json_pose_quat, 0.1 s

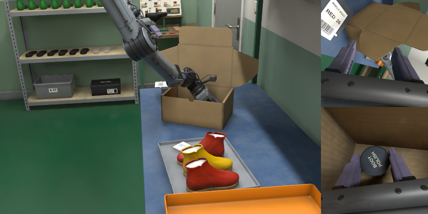R 550 -153 31, 65 -24 -72, -35 -94 0, 52. L 355 188 281, 42 -74 -53, 26 -46 85, 68. Base. Camera 0 -1460 653, 20 90 -39, 97 -23 -4
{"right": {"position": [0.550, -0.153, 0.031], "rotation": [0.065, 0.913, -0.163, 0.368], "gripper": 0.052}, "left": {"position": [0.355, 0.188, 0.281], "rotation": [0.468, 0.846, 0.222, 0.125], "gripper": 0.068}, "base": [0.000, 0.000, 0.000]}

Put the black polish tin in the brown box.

{"right": {"position": [0.552, -0.154, 0.024], "gripper": 0.043}, "left": {"position": [0.356, 0.188, 0.281]}}
